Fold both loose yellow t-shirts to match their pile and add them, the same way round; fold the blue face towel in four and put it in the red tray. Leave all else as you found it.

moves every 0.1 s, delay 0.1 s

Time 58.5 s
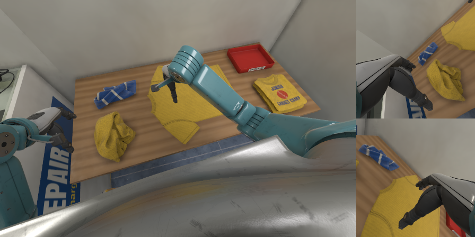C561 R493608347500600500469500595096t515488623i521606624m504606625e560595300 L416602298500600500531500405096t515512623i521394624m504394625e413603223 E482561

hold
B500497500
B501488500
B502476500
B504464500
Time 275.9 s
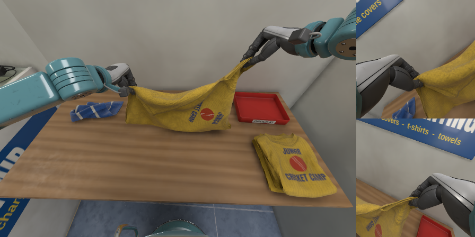C550 R551555351458587525501473596000t515538625i522549625m504546625e627535269 L461580351515594530495531405000t516462625i522449626m505454624e386556282 E500550

R500526472494499500500 L500525470494500502500
R500526470494499499500 L500524468494500502500
R500526469493500500500 L501523468495500502500e495505492
R500526470493500500500 L500523468495499502500
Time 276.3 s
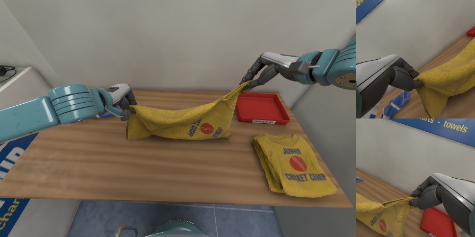C550 R551566339458589518500481598000t515539625i522549625m504546625e631538262 L461590338513596523494524403000t516462625i522449626m505454624e383559278 E500550

R500526472494500500500 L500523471495499501500
R500525475494500500500 L500523474494500501500
R500524479494500500500 L500523478494500502500
R500525485494500500500 L500523484495500502500
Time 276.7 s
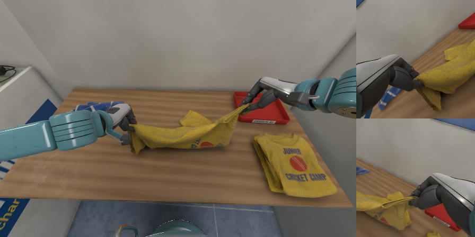C550 R551576328458590511500488599000t515539625i522549625m504546625e632539257 L461599327512598517495517402000t516462625i522449626m505454624e382562275 E500550

R500526490494499500500 L501523489496500501500
R500525496 L500524497498500501500
R500525502500500500500 L500525504
R500525508502500500500 L500526512502500500500e504508499
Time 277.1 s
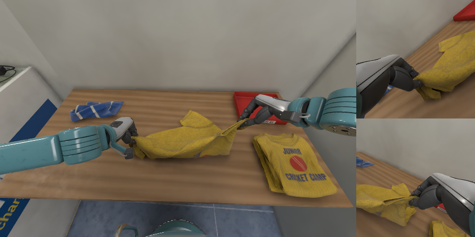C550 R551588323457590504500496600000t515539625i522550625m504546625e633542256 L460610322509599511494512401000t516462625i522449626m505454624e383567273 E500550

R500525512503500500500e496508508 L500526517503500500500
R500525514503500500500e495508510 L500524521503500500500
R500523514504500500500e495510509 L500522522503500500500
R500521514504500500500e495510509 L500520521503500500500
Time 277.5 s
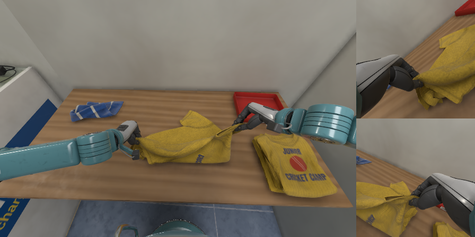C550 R551597328457590507500492600000t515539625i522550625m504546625e631545258 L460620329509599515495515401000t516462625i522449626m505454624e385570273 E500550

R500518514504501500500 L500517520504500500500
R500516513504501500500 L500515519504500499500
R500515513504500500500 L500514519504500499500
R500514513504500500500 L500512520503500500500
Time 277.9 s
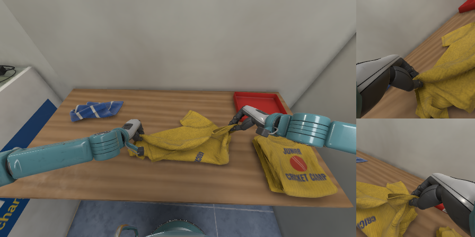C550 R551606334458590513500486599000t515539625i522550625m504546625e629550262 L461628339510598520495520402000t516462625i522449626m505454624e389574274 E500550

R500513514504500500500 L500511520503500500500
R500511514503500500500 L500509520503500500500
R500509512503500500500 L500508517503500500500
R500505507 L500504510
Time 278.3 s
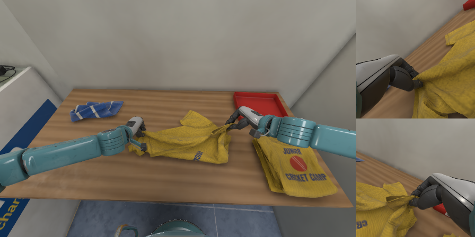C550 R551611340457589517500481598000t515539625i522549625m504546625e627554265 L461632347509597524495524403000t516462625i522449626m505454624e392576276 E500550

L500502503
R500500500
hold
hold
hold
